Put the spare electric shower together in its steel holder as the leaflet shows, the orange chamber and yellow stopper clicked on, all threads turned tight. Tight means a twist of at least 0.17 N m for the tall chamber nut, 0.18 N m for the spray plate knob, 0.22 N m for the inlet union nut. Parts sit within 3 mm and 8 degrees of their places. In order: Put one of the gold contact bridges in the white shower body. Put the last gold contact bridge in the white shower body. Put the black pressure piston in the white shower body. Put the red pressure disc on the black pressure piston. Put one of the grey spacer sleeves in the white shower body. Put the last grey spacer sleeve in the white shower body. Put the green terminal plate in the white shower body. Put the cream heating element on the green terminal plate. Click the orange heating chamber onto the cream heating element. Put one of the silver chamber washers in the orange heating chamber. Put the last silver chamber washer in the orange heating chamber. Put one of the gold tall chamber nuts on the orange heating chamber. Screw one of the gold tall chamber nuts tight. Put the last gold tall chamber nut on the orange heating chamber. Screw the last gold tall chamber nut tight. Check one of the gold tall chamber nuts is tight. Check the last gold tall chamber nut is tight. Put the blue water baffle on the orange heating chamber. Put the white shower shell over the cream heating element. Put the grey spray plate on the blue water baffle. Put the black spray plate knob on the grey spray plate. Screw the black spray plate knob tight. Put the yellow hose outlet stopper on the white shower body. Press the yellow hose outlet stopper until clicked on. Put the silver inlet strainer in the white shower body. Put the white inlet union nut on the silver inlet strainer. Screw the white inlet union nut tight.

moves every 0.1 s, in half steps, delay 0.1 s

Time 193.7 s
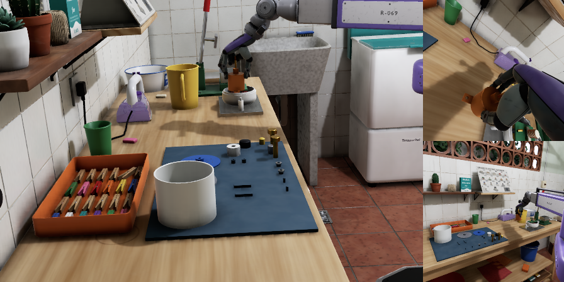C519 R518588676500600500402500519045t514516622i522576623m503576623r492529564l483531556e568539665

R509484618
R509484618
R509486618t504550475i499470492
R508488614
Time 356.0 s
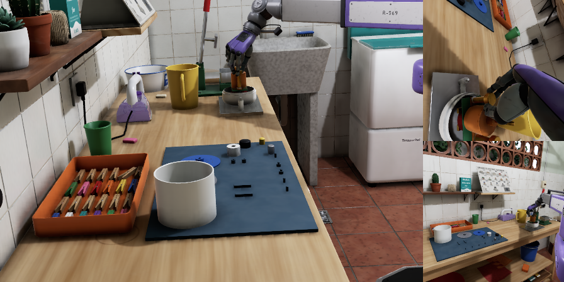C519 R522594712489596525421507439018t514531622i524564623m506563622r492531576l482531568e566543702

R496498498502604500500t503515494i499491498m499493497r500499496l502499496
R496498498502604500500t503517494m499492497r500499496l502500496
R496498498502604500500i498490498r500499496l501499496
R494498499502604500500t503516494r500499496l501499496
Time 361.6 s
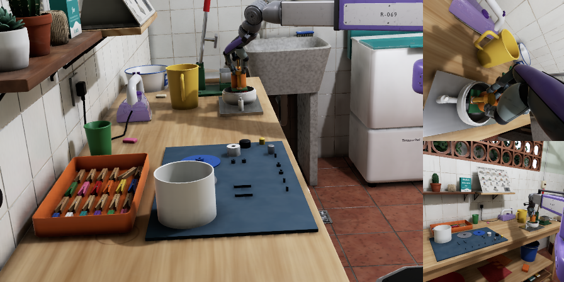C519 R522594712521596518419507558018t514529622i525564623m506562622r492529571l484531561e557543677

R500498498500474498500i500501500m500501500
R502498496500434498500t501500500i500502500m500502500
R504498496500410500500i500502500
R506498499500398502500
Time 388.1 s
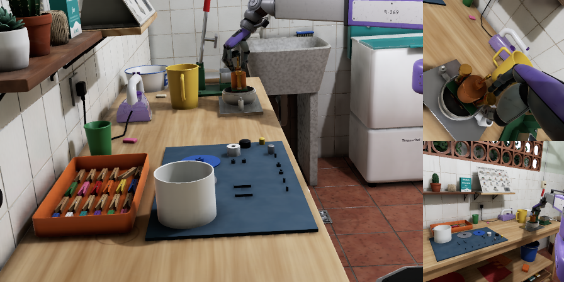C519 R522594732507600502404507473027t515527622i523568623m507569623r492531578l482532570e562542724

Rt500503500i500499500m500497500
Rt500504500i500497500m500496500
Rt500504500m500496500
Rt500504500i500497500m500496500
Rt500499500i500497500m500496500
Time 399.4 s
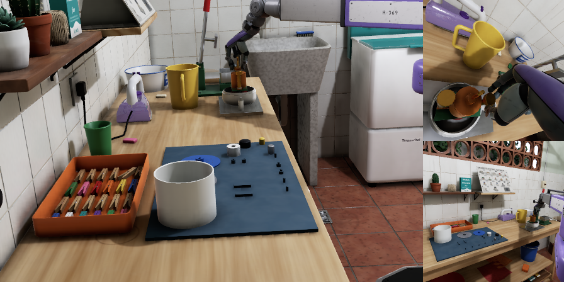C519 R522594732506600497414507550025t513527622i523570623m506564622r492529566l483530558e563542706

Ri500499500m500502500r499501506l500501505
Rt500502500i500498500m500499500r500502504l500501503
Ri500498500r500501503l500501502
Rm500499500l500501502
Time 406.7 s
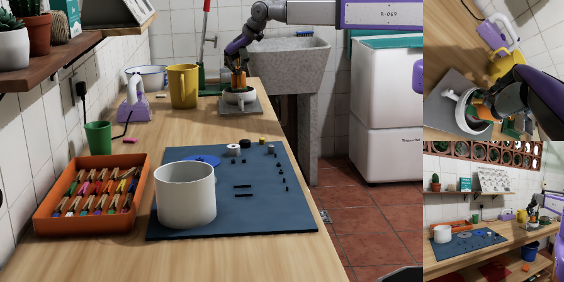C519 R521594711511596525402507516000t529551613i523558622m505560622r492528564l483531556e564543683

Rt491509497i498486495m500486494
Rt493508497l500500501
Rt492501500i499492497m500492496r500501502l500500502
Rt491485505i501503500m501503499r500502506l500501509
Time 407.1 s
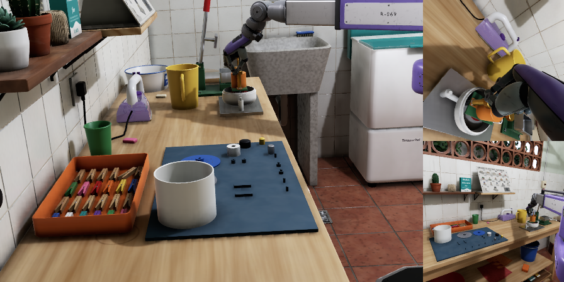C519 R521594711511596526402506517000t529551614i522558622m506558622r492528564l483531556e564543683

Rt490474508i501511501m501511500r500501508l500501512
Rt489471508i501511501m501512500r500501504
Rt487469508m500510501r500500505l500501506
Rt485479502m500503500r499501504
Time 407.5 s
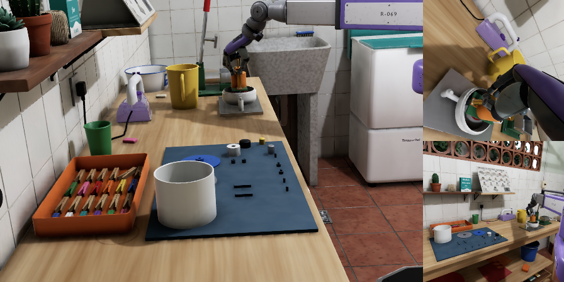C519 R522594711511596526402507517025t521529621i524569623m506569622r492530573l482531567e565543683

Rt494496500
Rt499505499m500499500r499501502l500501502
Rt502508499
Rt502505500
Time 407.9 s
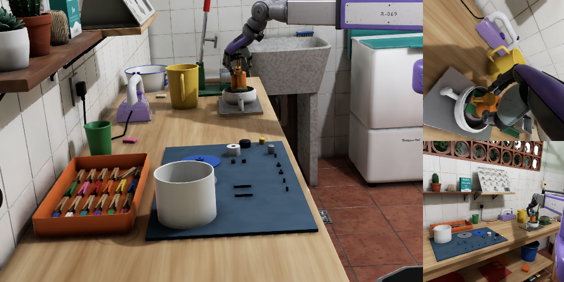C519 R522594712511596526402507517034t513521622i524570623m506571623r491531577l481532570e565543683

hold
hold
hold
R502498498500478500500
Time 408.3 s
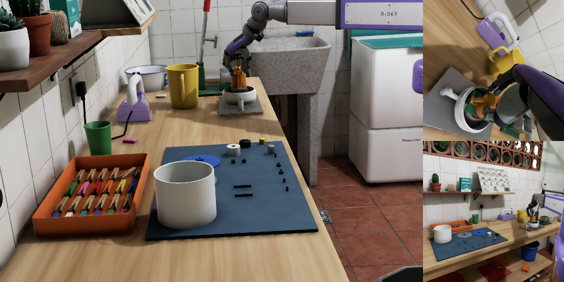C519 R522594712511596526402507517031t515524622i524570623m506571623r491531578l481532570e565543683

R504500498500450500500t501508498i499497499m500496499r500500499l501500499
R506500499500418500500t500501500i500499500m500499500r501500500l501500500
R506500499500400500500t501505499i500498500m500498500
R504498500498406500500t501514496i499493499m500493498r500499497l501500498
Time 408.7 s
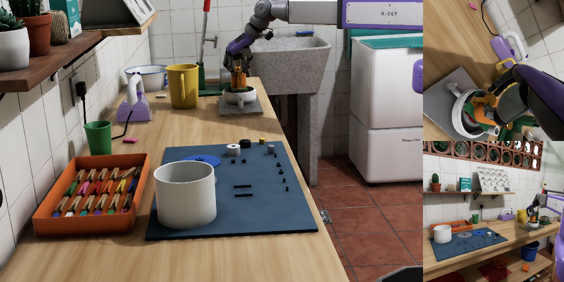C519 R522594711498596529405508470026t515528621i524569623m506569622r492531578l482532570e568543693

R504496500498428502500t500499500i500500501m500500501r499500500l501500501
R502496500498458502500t499496501i500502501m500502501
Rt498495501i501503500
R498500498t499497501
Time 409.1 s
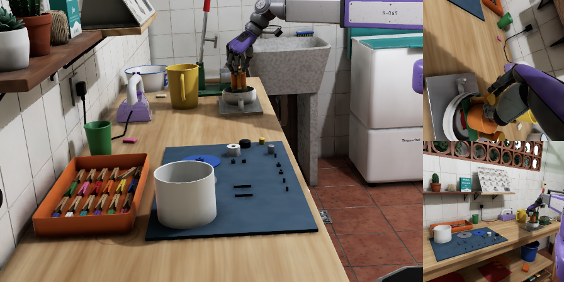C519 R522594712488596526420507440026t515527622i523568623m506568623r491531578l482532571e567543702

hold
hold
Rt500504500i500497500m500496500
Rt500506500m500495500
Rt500506500i500497500m500495500
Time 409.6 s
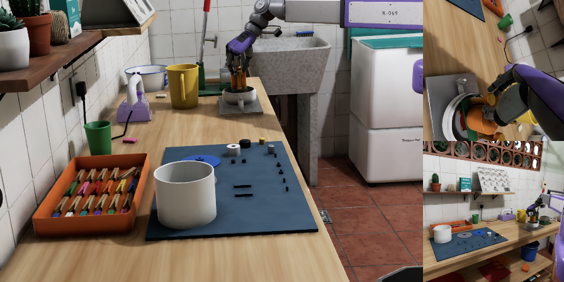C519 R522594712488596526420506440024t515528622i524567623m506567623r491531578l482532571e567543702

Rt500501500i500496500m500495500
Rm500495500
R500498498i500496500m500499500
Rt501509497i499498499m500497498l501501500
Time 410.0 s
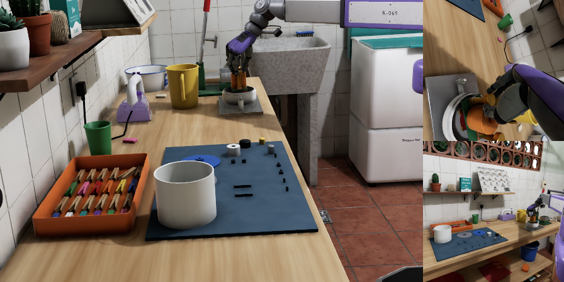C519 R522594712488596526420506440020t515529623i524564623m506563624r491531578l482532571e566543702

Rt502521493i498493498m499491496r500499496l501500497
Rt503528489i498489497m499486494l502499496
Rt502522491i499491497m499489495r500499496
R500498498500504500500i499490497r500499496l502500496
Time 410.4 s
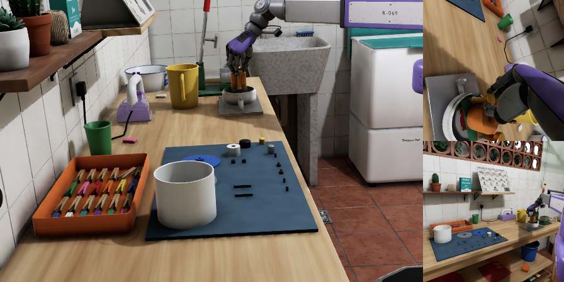C519 R522594712488596526420506440016t515531622i524563623m506561623r491531575l482531567e567543702

R500498498500514498500r500499496l502499496
R498498498500530498500t502521492r500499496l501499496
R498498498502542500500t503521492r500499496l501499496
R498498498502552500500t504523491i498490497m500489495r500499496l501500497
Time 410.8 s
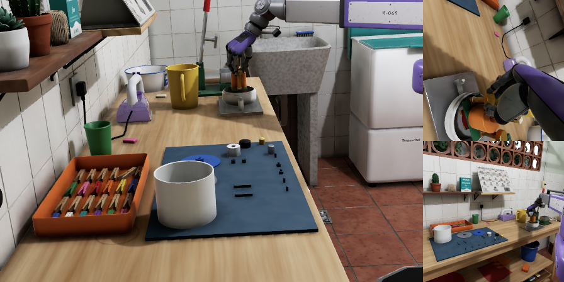C519 R522594712493596527413507451016t514531622i524563622m506561622r491529572l483530562e567543700

R498498498502554500500t505526489i497488497m500488495r500499496l501500497
R498498498500550500500t506528488i497487497m500486494r500499496
R498496498502540500500t508530486i497487496r500500496l500501498
R500496498502526500500t509530486m499485493r500500496
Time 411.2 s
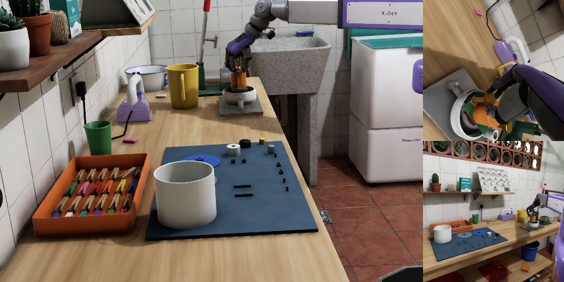C519 R522594712503596527401507485015t510531622i524562623m506561623r492528567l483530558e567543690

R500498498502512500500t510530486l500501499
hold
Rt511530486i497486496m500487494r500501497
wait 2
R500496498500506500500t512530486
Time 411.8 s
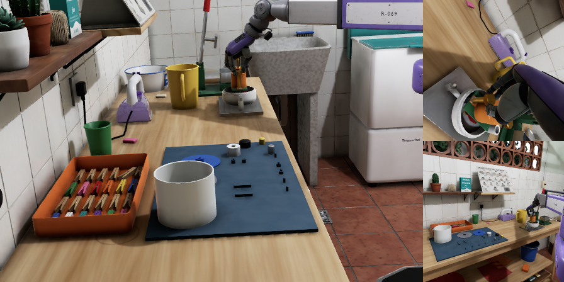C519 R522594712504596528401507490014t510532622i523562623m505560622r492529564l483531556e567543689

R500496498500512500500
hold
hold
R502498496502502500500t513530485i498485495r500500499
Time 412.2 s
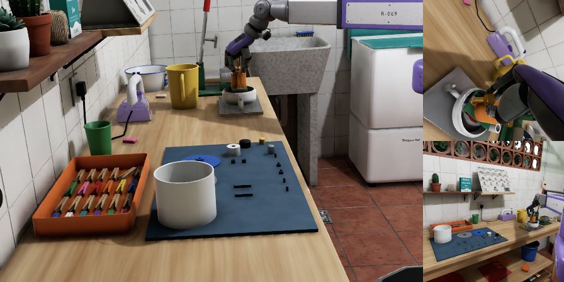C519 R522594712505596527400507495014t510532622i523562623m505560622r492529564l483531556e567543688

hold
hold
R500498496500506498500
R500498496500512498500
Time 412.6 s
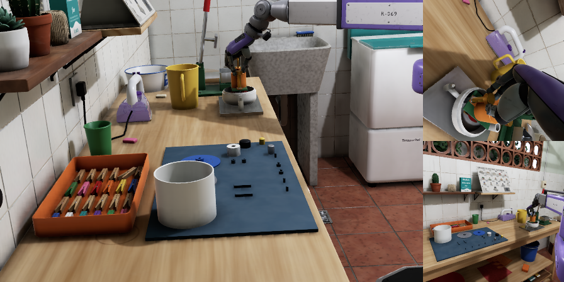C519 R522594712505596528400506496014t511532622i525563623m505559622r492529564l483531556e567543688

Rt513530486i496483495
R501498494
R501498494500502500500t514530485m500490495
hold
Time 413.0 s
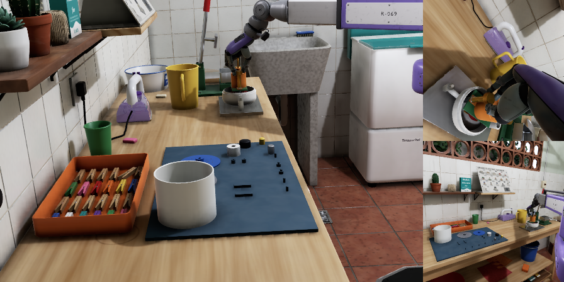C519 R522594712507596527400507501014t512532622i523564623m505558622r492529564l483531556e566543687

hold
Rt507516495i499491498m500495498
Rt499500500i500499500m500501500r500500501l501500500
Rt500499500i500501500r500500501l501500500
R501498494m500501500r500500499l499500500
Rt501500500i500501500r500500499l499500500
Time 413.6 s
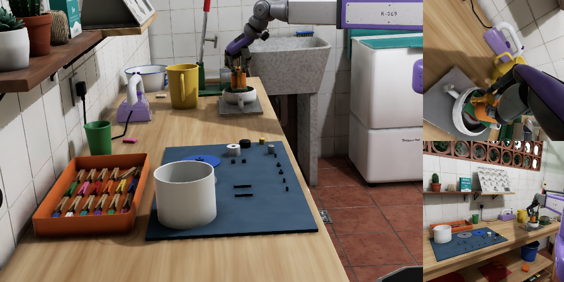C519 R522594712507596527400507501018t511530622i524565623m505561622r492529565l483531556e566543687

Ri500501500m500500499
Rt502496499i500505499m500504499r500500501l501500501
Rt503493499i500507500m501509500r500501507l501500505
Rt504494499i500505499m501510500r499501506l500500509
Rt502498500i500501500m501505501l500501510
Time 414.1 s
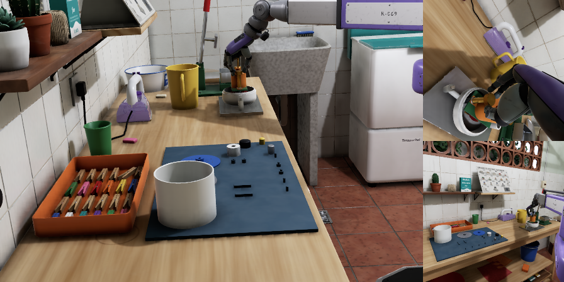C519 R522594712507596527400507501029t513525621i524571623m505568622r492529568l483531559e566543686

Rr499501503l500501506
Rt500502501r500501503l500502504
Rr500501503l500501502
Rr500501503l500501502
Rl500501502
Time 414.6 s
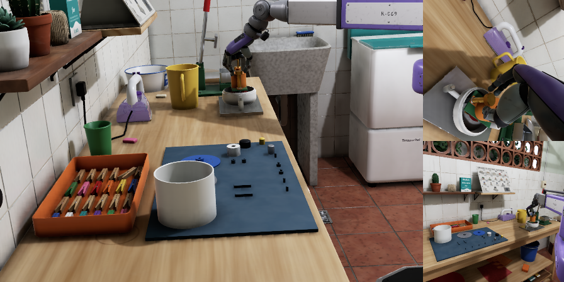C519 R522594712507596527400507501030t515525622i524570623m506571623r491532576l482532567e566543686

R500496498t500498500i500502500m500502500r500500502
R500480496
R499464490r500500501
R492464459498494500500l501499502
R484478424496490500500
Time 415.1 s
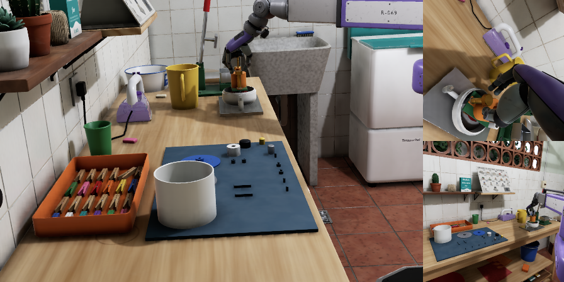C519 R521590711507596527400507501034t515523622i524572623m506572623r491532577l482533569e566539684

R477496397494486499500l500500501
R474508389492486499500l500500501
R474516387492486499500
R474520387492486499500
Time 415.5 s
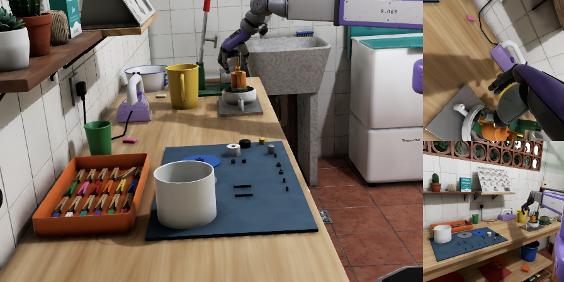C519 R516589691505597524401507492034t515523622i524572623m506572623r491532578l482532570e562539670

R474522385492484501500
R474522387492484501500
R476522389492486499500
R474522387492486499500
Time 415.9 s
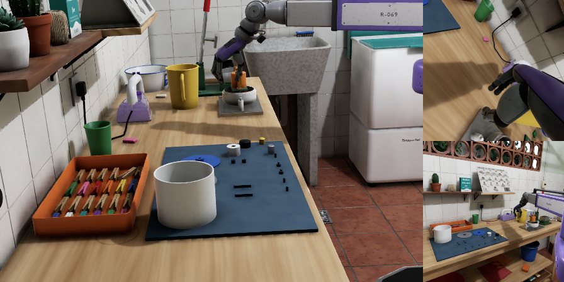C519 R511594668503598520402507481034t515523622i524572623m506572623r491532578l482532570e558543655

R474522387490486499500
R474522387490484501500
R474522389492484501500
R474522387492486501500
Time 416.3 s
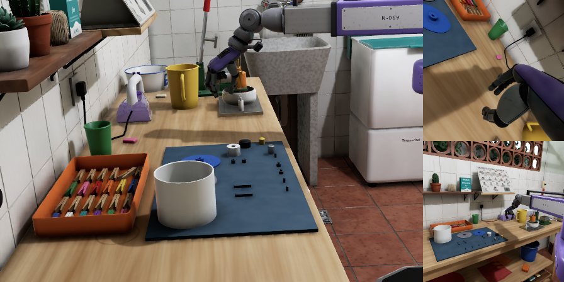C519 R505599646502599515404506471034t515523622i524572623m506572623r491532578l482532570e553547641

R476522387492486499500
R476522389492486499500
R474522389492484499500
R474522389492484501500
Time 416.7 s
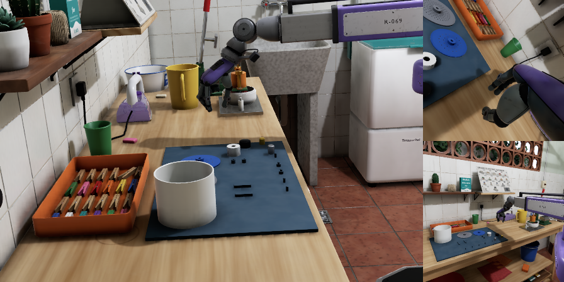C519 R500603624501599511408505462034t515523622i524572623m506572623r491532578l482532570e547551626

R474522389490486501500
R476524389490486501500
R474524389492486499500
R476524391492486499500
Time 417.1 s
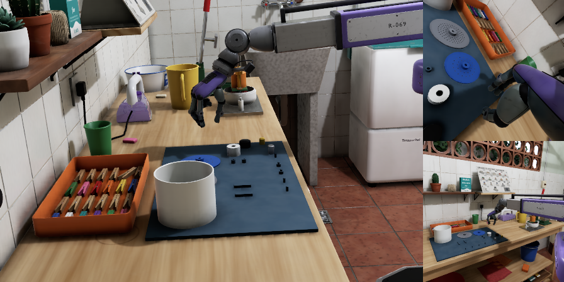C519 R494608601500600505412503452034t515523622i524572623m506572623r491532578l482532570e541556612

R477528397492486501500
R480530407492488501500
R485528434494490501500
R490522461
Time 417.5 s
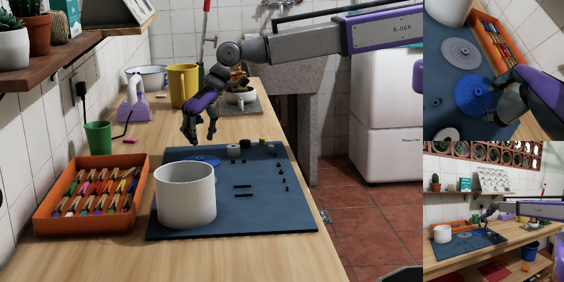C519 R490613583500600502416501445034t515523622i524572623m506572623r491532578l482532570e536560602

R496514483
hold
hold
hold
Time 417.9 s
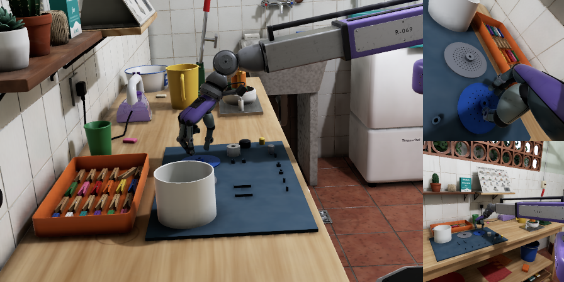C519 R488617578500600500417500443034t515523622i524572623m506572623r491532578l482532570e534563598

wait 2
R504498502
hold
R504498502
hold
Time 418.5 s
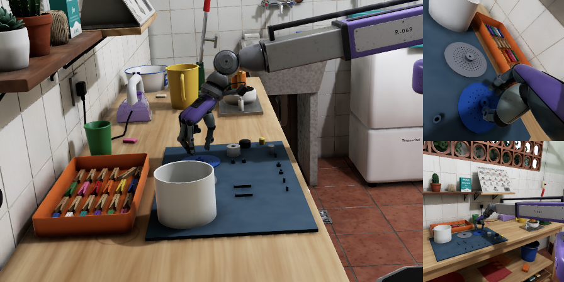C519 R488617578500600500417500444034t515523622i524572623m506572623r491532578l482532570e534563599

hold
R500504502
R500510502
R500516502
R500516502
